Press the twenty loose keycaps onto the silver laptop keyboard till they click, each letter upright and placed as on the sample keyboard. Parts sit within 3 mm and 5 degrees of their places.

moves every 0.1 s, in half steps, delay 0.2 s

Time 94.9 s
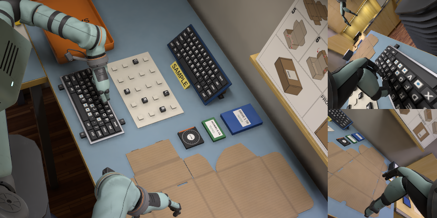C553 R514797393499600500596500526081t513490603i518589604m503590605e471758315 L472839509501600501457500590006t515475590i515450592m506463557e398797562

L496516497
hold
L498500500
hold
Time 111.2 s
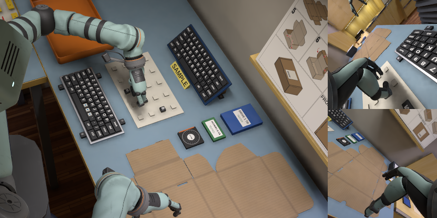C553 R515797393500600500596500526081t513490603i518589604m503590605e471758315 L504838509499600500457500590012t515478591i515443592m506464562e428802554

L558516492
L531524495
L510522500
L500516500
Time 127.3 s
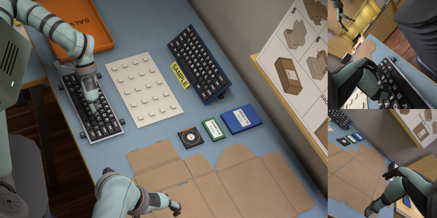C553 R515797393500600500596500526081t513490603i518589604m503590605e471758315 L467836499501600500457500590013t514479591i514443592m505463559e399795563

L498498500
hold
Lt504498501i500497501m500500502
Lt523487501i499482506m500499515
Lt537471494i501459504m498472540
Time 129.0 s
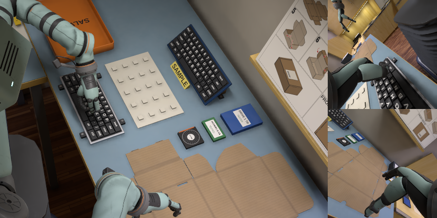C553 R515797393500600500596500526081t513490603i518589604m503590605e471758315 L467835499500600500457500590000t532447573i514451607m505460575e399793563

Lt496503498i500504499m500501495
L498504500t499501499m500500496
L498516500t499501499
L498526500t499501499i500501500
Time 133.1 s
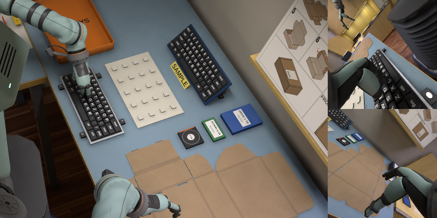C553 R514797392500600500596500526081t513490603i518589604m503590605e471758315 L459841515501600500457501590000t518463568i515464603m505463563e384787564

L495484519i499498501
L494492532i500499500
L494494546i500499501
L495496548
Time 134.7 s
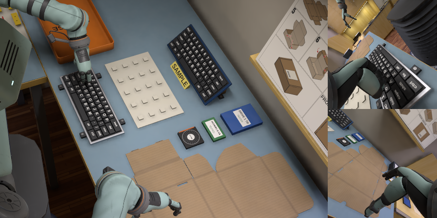C553 R515797394500600500596500526081t513490603i518589604m503590605e471758315 L459839527500600500457500590000t518463568i514460605m505463563e381783564

hold
L493510507i499496502
L492488509i499493503
L493480505i499494502
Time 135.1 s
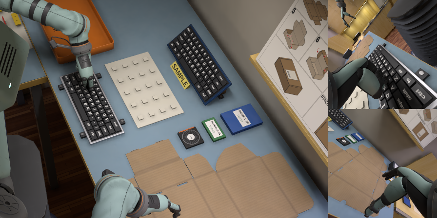C553 R514797392500600500596500526081t513490603i518589604m503590605e471758315 L461841524501600500457500590000t518463568i516466602m505463563e383786564

Li499496501
L496492497i500499500
hold
hold
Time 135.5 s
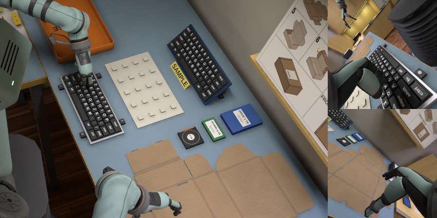C553 R515797393500600500596500526081t513490603i518589604m503590605e471758315 L460839525500600500457500590000t518463568i515460604m505463563e382783564

Li500499501
hold
L498498502
hold
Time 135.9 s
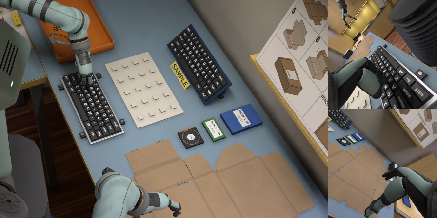C553 R515797393500600500596500526081t513490603i518589604m503590605e471758315 L460839525500600500457500590000t518463568i515461604m505463563e382783564

hold
L499498496
L504498480
L508498457
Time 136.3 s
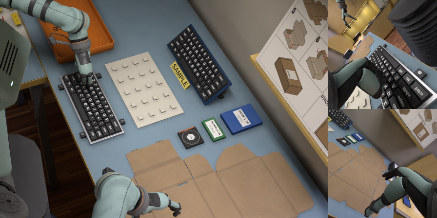C553 R514797393500600500596500526081t513490603i518589604m503590605e471758315 L460839525500600500457500590000t518463568i515460604m505463563e382783564

L514496431
L517496416
L515496426
L512500445
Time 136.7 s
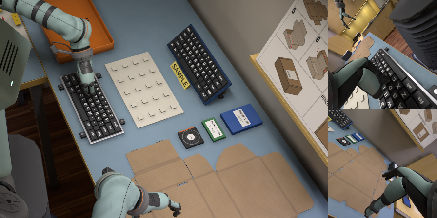C553 R514797393500600500596500526081t513490603i518589604m503590605e471758315 L462839514500600500457500590000t518463568i515460604m505463563e387786564

L503522470
L500540490e502546490
L496534499
L493526505i499494502
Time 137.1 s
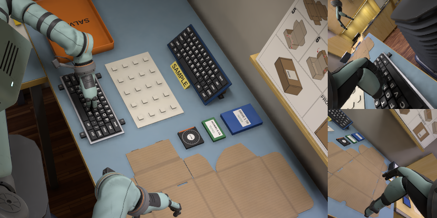C553 R515797393500600500596500526081t513490603i518589604m503590605e471758315 L465841503501600500457500590000t518463568i515463603m505463563e395793564

L490504508i498492503
L490482512i498490504
L490480523
L490488533i500498501
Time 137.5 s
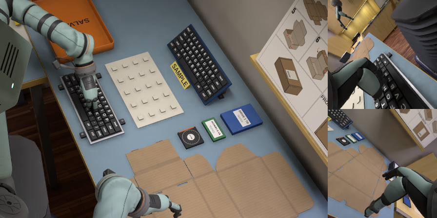C553 R515797393499600500596501526081t513490603i518589604m503590605e472758315 L465841503500600500457500590000t518463568i515462603m505463563e395794563

L489494551i500502499
L488496565
L489498559
L490502543i500501500
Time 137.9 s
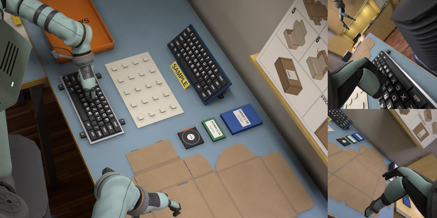C553 R514797393500600500596500526081t513490603i518589604m503590605e471758315 L463838513501600500457500590000t518463568i514459605m505463563e390788564

L494522523i500502500
L497540506i500501500
L498534500
L495528505i499496501
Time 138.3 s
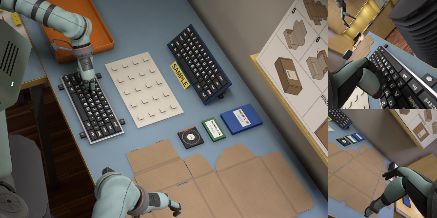C553 R514796393500600500596500526081t513490603i518589604m503590605e471758315 L462841520501600499457501590000t518463568i515462604m505463563e385786564

L492506509i499495502
L493484507
L502480486i499496501
L510490467
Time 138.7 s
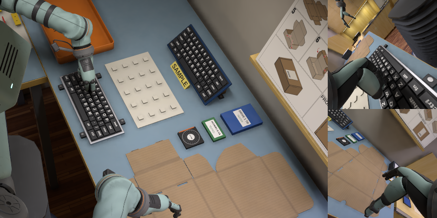C553 R515797393499600500596501526081t513490603i518589604m503590605e472758315 L462841521500600500457500590000t518463568i515462604m505463563e386786564

L509518475
L502540490
L498532500i499497501
L495526505i499492503
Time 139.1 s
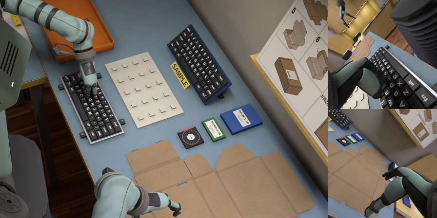C553 R514796393500600500596500526081t513490603i518589604m503590605e471758315 L464841516501600500457501590000t518463568i515464603m505463563e389788564

L493504505
L493484503
L502480486i499494502
L509490471
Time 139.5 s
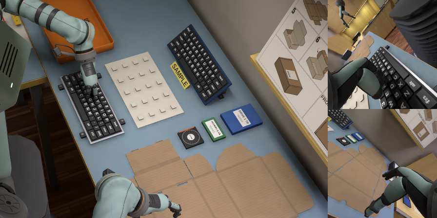C553 R515797393499600500596501526081t513490603i518589604m503590605e472758315 L464841516500600500457500590000t518463568i515463604m505463563e389788564

L508518477i500501500
L502540490
L498534500i500499500
L493526507i499496501
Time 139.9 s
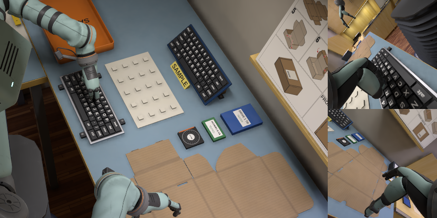C553 R514796393500600500596500526081t513490603i518589604m503590605e471758315 L466841512501600500457501590000t518463568i515463603m505463563e392790564

L492504509i499492503
L493484503i498491503
L502480486
L511490472i500498501
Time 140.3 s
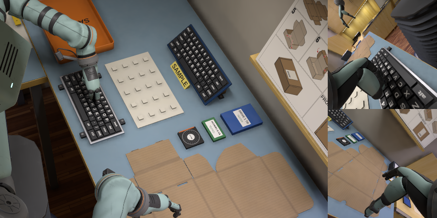C553 R515797393499600500596501526081t513490603i518589604m503590605e472758315 L466841512500600500457500590000t518463568i515462604m505463563e393790564

L508518477i500500501
L501540492
L496534501i500499500
L493526505i500498501
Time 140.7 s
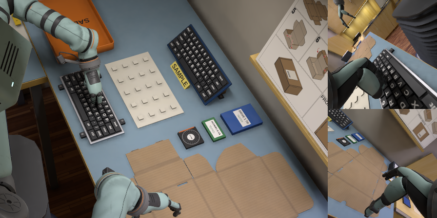C553 R514796393500600500596500526081t513490603i518589604m503590605e471758315 L468841508501600500457501590000t518463568i515462604m505463563e396792564

L493506507e496508499
L493484507i499495502
L493482503i499496501
L494486499
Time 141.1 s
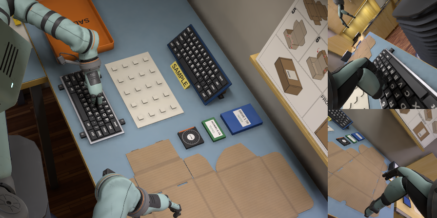C553 R515797393499600500596501526081t513490603i518589604m503590605e472758315 L468841508500600500457500590000t518463568i515462604m505463563e396793564

Li500499500
hold
Li500499500
Li500499500
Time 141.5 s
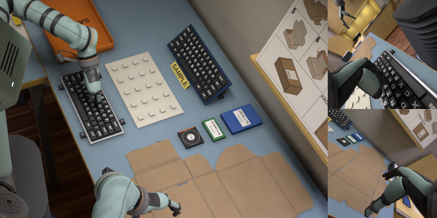C553 R514796393500600500596500526081t513490603i518589604m503590605e471758315 L468838508500600500457500590000t518463568i515461604m505463563e396792564

L503498494i500499500
L507498481i500499500
L514498466i500499500
L521498451
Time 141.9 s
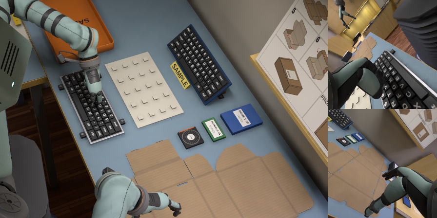C553 R514797393500600500596500526081t513490603i518589604m503590605e471758315 L469839507500600500457500590000t518463568i515462604m505463563e396792564

L521496451i500499500
L517496460
L510512475
L502536490i500499500
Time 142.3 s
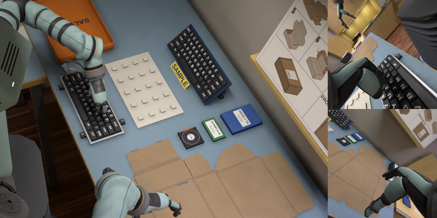C553 R515797393500600500596500526081t513490603i518589604m503590605e471758315 L473838497500600500457500590000t518463568i515463604m505463563e405797562

L498538498
L495530503
L495516505i499494502
L495490505
